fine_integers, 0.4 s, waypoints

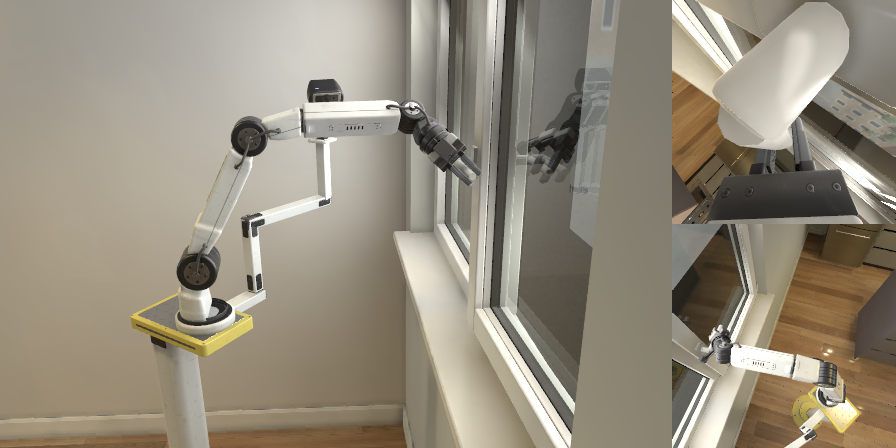R 629 294 1361, 81 -11 -57, 55 44 70, 17. Camera 1084 -801 1665, -56 76 -32, 81 58 -4
62905,29442,136133,12218,18598,5069,1694

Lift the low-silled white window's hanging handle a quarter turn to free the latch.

55167,20925,136455,10526,20200,6346,0
